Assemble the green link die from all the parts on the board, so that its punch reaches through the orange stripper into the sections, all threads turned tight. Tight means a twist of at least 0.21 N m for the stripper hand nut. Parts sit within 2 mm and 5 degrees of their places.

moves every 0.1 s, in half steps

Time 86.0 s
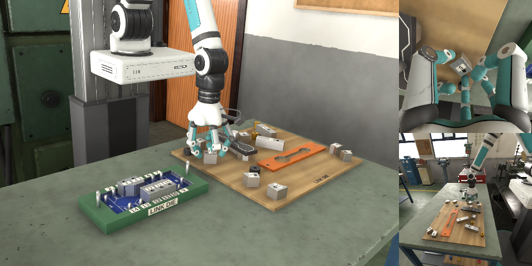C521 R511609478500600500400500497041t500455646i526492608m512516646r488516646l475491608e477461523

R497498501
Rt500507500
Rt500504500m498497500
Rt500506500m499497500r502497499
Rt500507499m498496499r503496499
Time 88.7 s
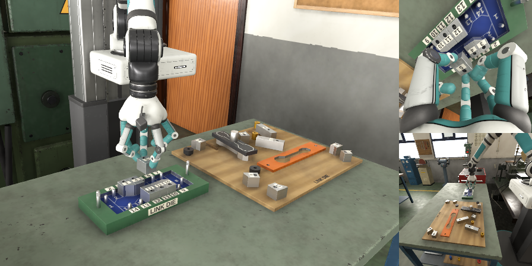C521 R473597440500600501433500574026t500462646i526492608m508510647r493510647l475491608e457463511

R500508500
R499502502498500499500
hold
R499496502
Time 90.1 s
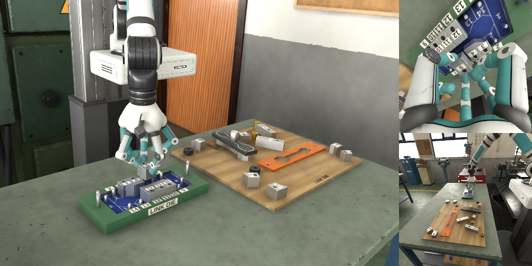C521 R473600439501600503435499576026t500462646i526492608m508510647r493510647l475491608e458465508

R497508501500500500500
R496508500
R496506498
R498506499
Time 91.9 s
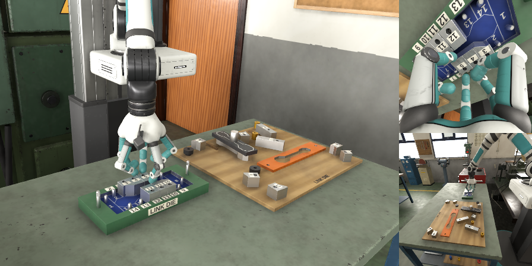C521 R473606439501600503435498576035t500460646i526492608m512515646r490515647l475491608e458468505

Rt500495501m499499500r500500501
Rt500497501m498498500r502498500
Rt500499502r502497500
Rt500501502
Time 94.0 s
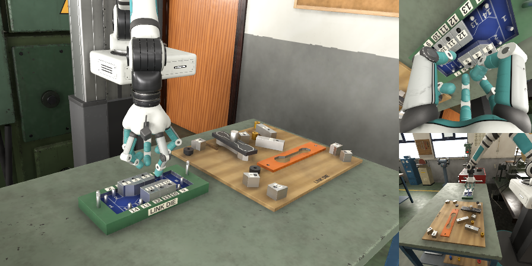C521 R477599439501600502431499572036t500455646i526492608m511513647r491513647l475491608e459465508

R584466496500458500500t500501500r499501500
R604476495498440499500t500504501r499501499
R614486497499424497500m500501500
R616492496499416497500
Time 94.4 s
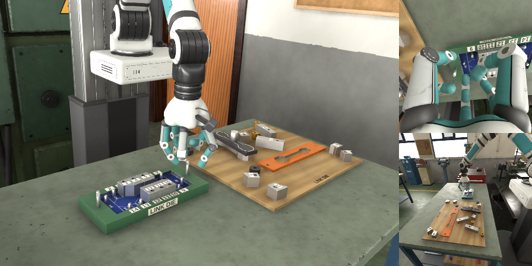C521 R501595438500600502405500530035t500459646i526492608m510514647r490514646l475491608e468467509

R617496494499414497500r499501500
R618498497498414499500
R616500496496414498500
R614504496497422497500
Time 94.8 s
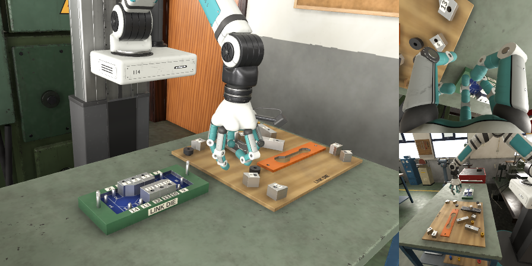C521 R527595436499600500406500466035t500459646i526492608m510514647r489515647l475491608e480474508

R612508497499432497500
R601514496499448497500
R580522496498470499500
R550524499500486500500
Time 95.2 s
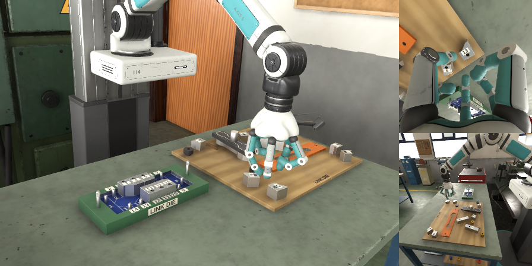C521 R548599436499600500422499437035t500459646i526492608m510514647r489515647l475491608e492485506

R522522498
R504514500
R497506501499500497500
R497500501
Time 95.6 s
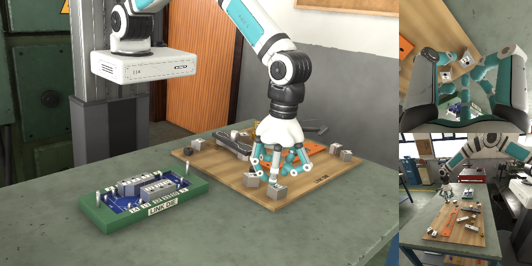C521 R550602436500600500423500436035t500459646i526492608m510514647r489515647l475491608e494489505

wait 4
R496498498
hold
hold
hold
Rt500508500m503504500r499501500
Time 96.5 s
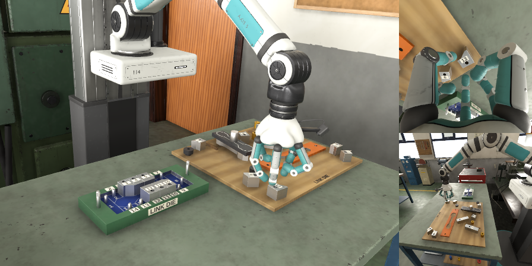C521 R550602435500600500423500436035t500459646i526492608m510514647r489515647l475491608e494489505

hold
Rm502503500
Rr499501500
hold
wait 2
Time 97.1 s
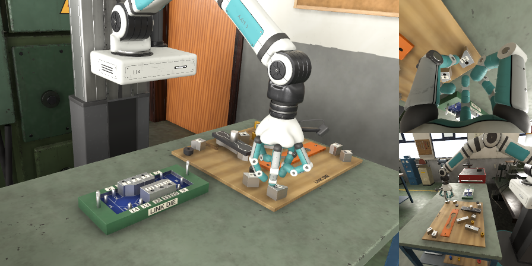C521 R550602435500600500423500436034t500467646i526492608m513518647r488516647l475491608e494489505

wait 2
R497506501
R497516501500498500500
R497524501
R497526501
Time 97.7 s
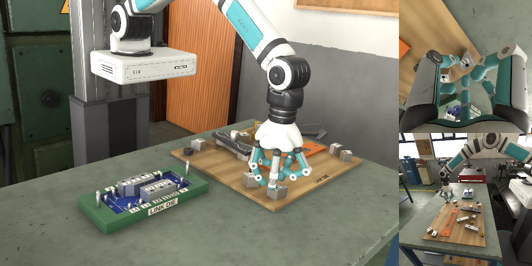C521 R549606435500600500424500435034t500467646i526492608m513518647r488516647l475491608e495491504

R497522501
R497516501
hold
R497500501
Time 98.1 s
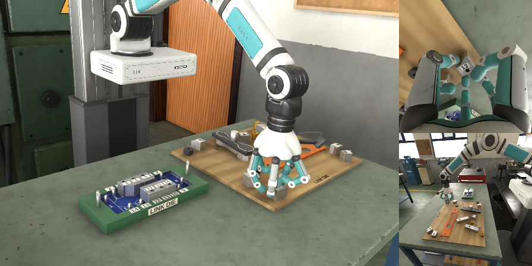C521 R549610435500600500424500435034t500467646i526492608m513518647r488516647l475491608e495493503

hold
hold
Rt500509500m495494500r505494500
hold
Rr504494500
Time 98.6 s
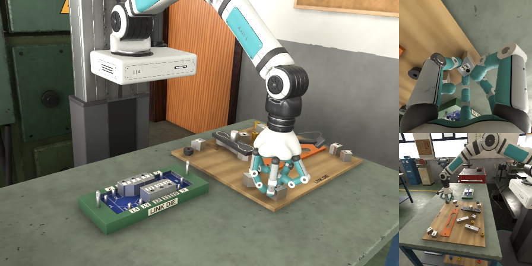C521 R549610435500600500424500435022t500474647i526492608m509514647r492512647l475491608e495493503

Rt500505500
Rt500505500m499497499r502496499
Rt500506499m498495498r503494498
Rt500506498m498494498r504492497
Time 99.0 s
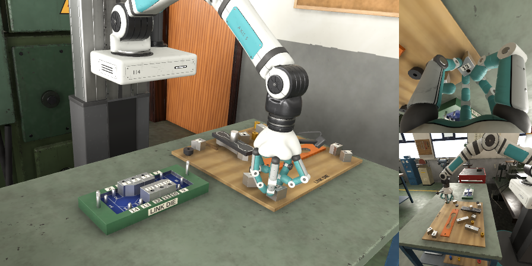C521 R549610435500600500424500435020t500475648i526492608m509513647r492512648l475491608e495492503

Rt500506497m497492497r504490495
Rt500506496m497491496r504489494
Rt500507494m496491495
hold
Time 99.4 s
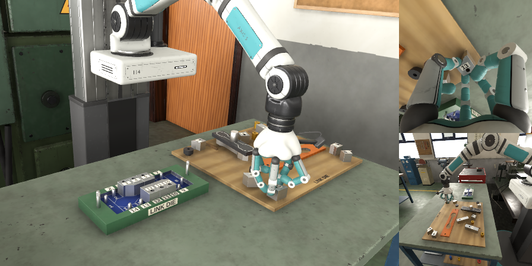C521 R549610435500600500424500435018t500473647i526492608m509510647r493509647l475491608e495493503

hold
R500488500
R498476499
R490458498
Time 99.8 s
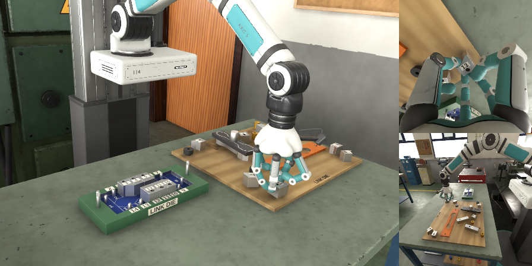C521 R549607435500600500424500435018t500473646i526492608m508509646r493508647l475491608e495491503

R476444494500496500500
R453438489500482500500
R430442482500466500500
R410458476500444500500
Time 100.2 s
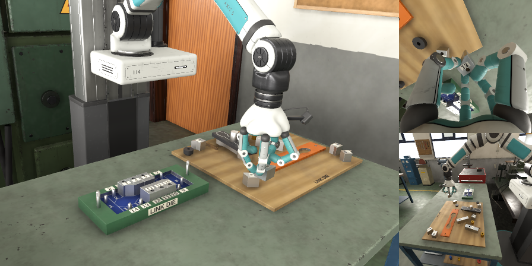C521 R538595432500600499438500422018t500473646i526492608m508509646r493508647l475491608e488482505

R403472473500426500500
R401482472502418501500
R402490475502416501500
R402496475500414500500
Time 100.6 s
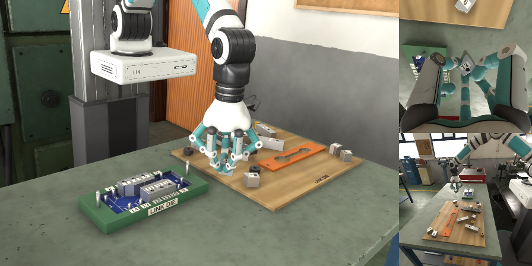C521 R516592426500600500495500400018t500473646i526492608m508509646r493508647l475491608e478476504

R402496475500414500500
R400496474500416500500
R400500474500418500500
R402504475499424502500
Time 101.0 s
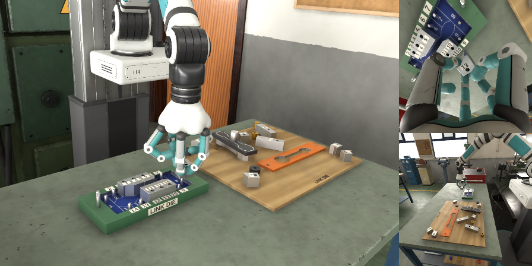C521 R494592420501600500555500417018t500473646i526492608m508509646r493508647l475491608e468474501

R402508475499440502500
R409512475500460500500
R426518480
R449524487
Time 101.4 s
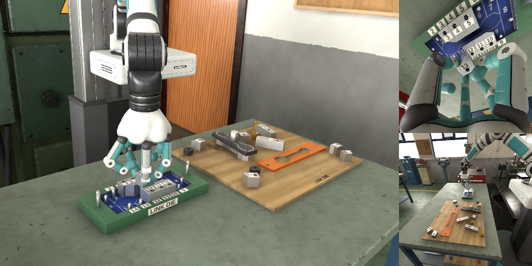C521 R476596415501600500574500433018t500473646i526492608m508509646r493508647l475491608e460476498

R476522496
R491514501
hold
R499498502
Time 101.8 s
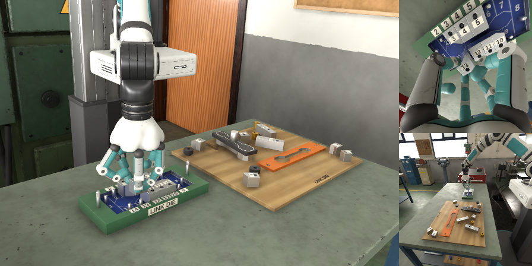C521 R474599414500600500574500432018t500473646i526492608m508509646r493508647l475491608e458478496

hold
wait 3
R503496503
hold
hold
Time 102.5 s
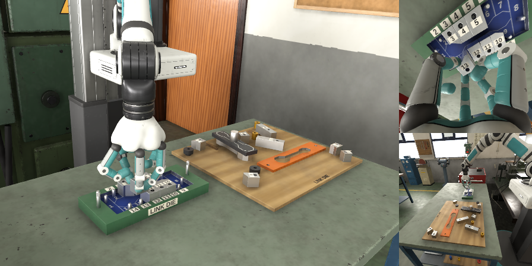C521 R475599414500600500574500432018t500473646i526492608m508509646r493508647l475491608e459478496

hold
R499498502501504498500
R497500497503508497500
R496500494506510496500
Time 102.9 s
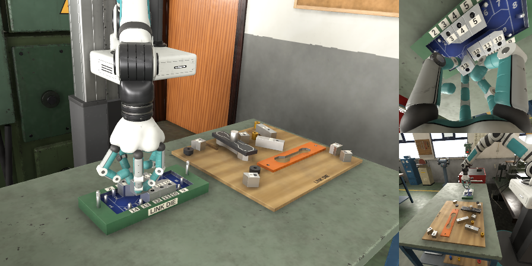C521 R474600413502600502571500429018t500473646i526492608m508509646r493508647l475491608e458479495

R497502497
R497506501501502498500
R498506504
R501506503
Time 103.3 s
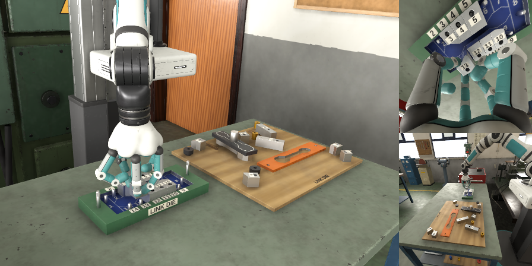C521 R474602413503600503569500428018t500473646i526492608m508509646r493508647l475491608e458480494

R503508503
R502508505
R500506504
R499506502
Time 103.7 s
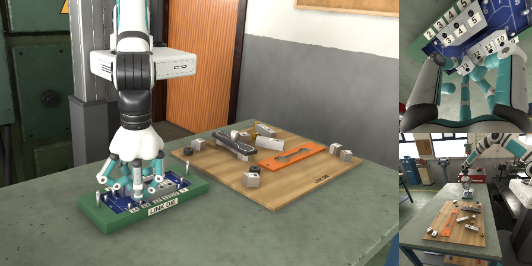C521 R475604414503600503569500428018t500473646i526492608m508509646r493508647l475491608e458481493

R499508502
R499508502
R499506502
R499506502
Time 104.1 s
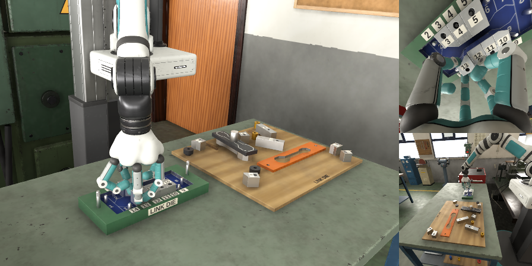C521 R475606414503600503569500428018t500473646i526492608m508509646r493508647l475491608e458483492

R499506502
R499506502
R499506502
R499504502
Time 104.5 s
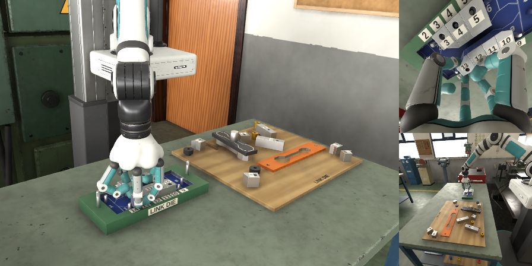C521 R475608414503600503569500428018t500473646i526492608m508509646r493508647l475491608e458484492

hold
hold
Rt500486500m505506500r495506500
Rt500486499
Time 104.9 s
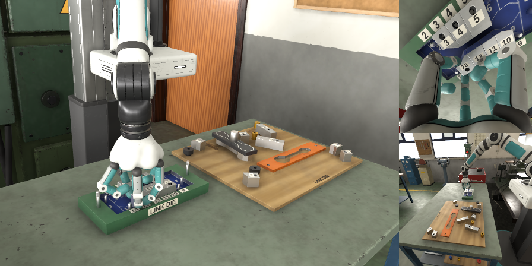C521 R475608413503600503569500428024t500467646i526492608m510511646r492510646l475491608e458484492

Rt500487498m505506500
R499500502t500493500m504507500r497505501
Rt500500501m502505501r500502500
Rt500503502m501503501
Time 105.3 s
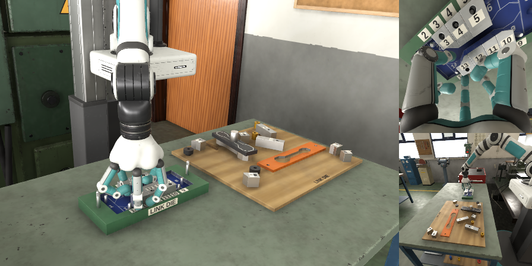C521 R475609413503600503569500428039t500458646i526492608m514518646r489514646l475491608e458484491

Rm500501501r501502501
Rr501502502
Rt500501500r501503502
Rr501503503
hold
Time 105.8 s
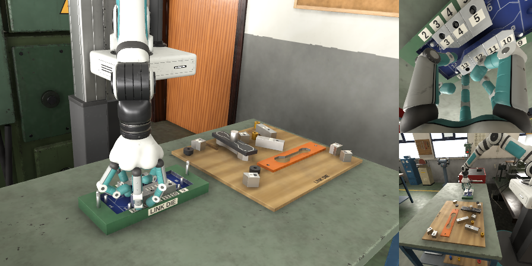C521 R474608413503600503569500428036t500461647i526492608m514518647r490514647l475491608e458484492

R500500504r500504502
R500500504r499505501
R500492504r498506499
R503478503r497507500
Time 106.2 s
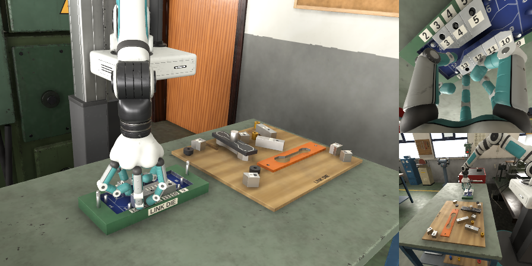C521 R475607414503600503569500428039t500461647i526492608m514518647r489518647l475491608e458483492

R514460508500496500500r498501499
R530448517498490499500m499500500r500497499
R558450533498478499500
R585460546498466499500
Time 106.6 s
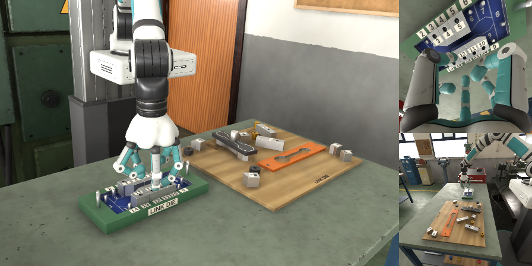C521 R484597418503600502578499437038t500461647i526492608m513518647r488516646l475491608e461477497

R600474552497454501500r501498500
R606484553497446501500
R607492555497442501500
R607496555498442499500
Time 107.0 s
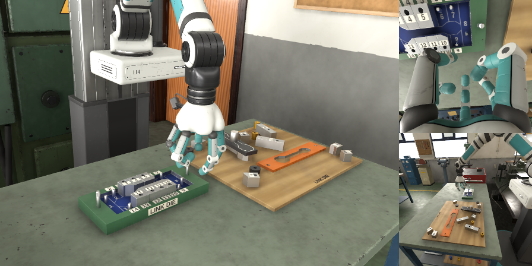C521 R508595430501600501597499474037t500461647i526492608m513518647r489515647l475491608e471473504

R605498554500444500500
R605500554499444502500
R603506554498448499500
R598512551498454499500
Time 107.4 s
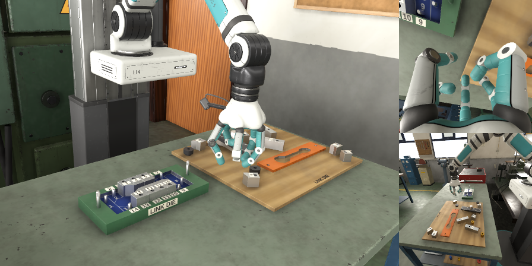C521 R531596442500600500599500515037t500461647i526492608m513518647r489515646l475491608e482473510

R580518542500468500500
R561524532501480498500
R534524518
R512520507
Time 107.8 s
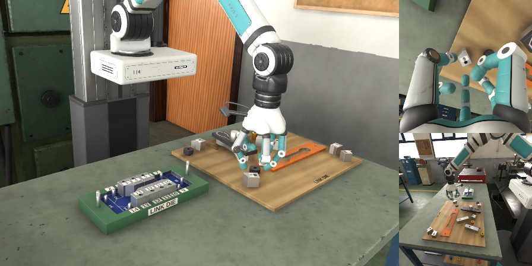C521 R543601448500600500596500528037t500461647i526492608m513518647r489515646l475491608e490477511

R499510502500500500500
hold
R498498499
hold
hold
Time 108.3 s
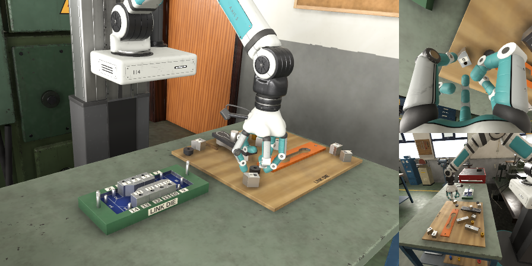C521 R543602448500600500596500528037t500461647i526492608m513518647r489515646l475491608e491478511

R496506500
R496516500
R496524498
R498526499
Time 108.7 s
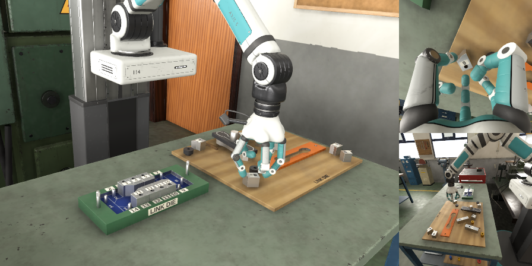C521 R543606447500600500596500528037t500461647i526492608m513518647r489515646l475491608e492480509

R497524501
R497516501
R497508501
hold
